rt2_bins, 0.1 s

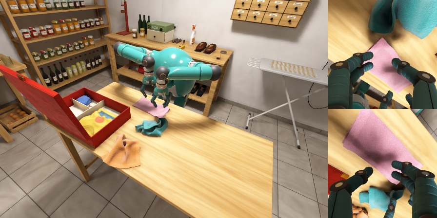R 473 62 114, 4 4 -100, -67 74 0, 36, tips 0 -27 145, 12 26 146, -12 26 146. L 519 176 107, -6 -6 -100, 68 -73 0, 36, tips 0 27 145, 12 -26 147, -12 -26 146. Base. Camera 1201 568 714, -69 -37 -63, -50 86 5

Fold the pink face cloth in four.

0 125 134 127 126 127 119 183 128 128 128 128 128 128 128 128 128 127 129 127 127 127 119 182 128 128 128 128 128 128 128 128 128 128 128 128
